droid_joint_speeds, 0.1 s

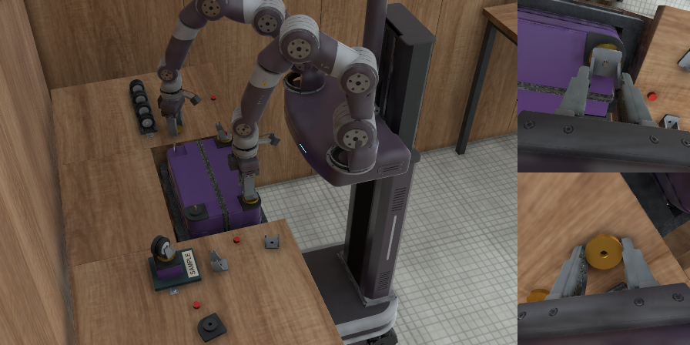R joints 20 43 20 91 0 26 10, 451 -329 15, 0 0 -100, 49 87 0, 45. L joints -20 3 44 112 0 21 21, 324 93 88, 1 0 -100, -2 100 0, 37. Torso joints 704. Base. Camera 643 1355 1273, -20 -72 -66, -96 28 -1

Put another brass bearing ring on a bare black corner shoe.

[-0.08, -0.26, -0.05, 0.14, 0.00, 0.16, 0.08, 0.63, 0.00, 0.04, 0.03, -0.02, 0.00, -0.05, 0.00, 1.00, 0.001, 0.000, 0.000, 0.00]
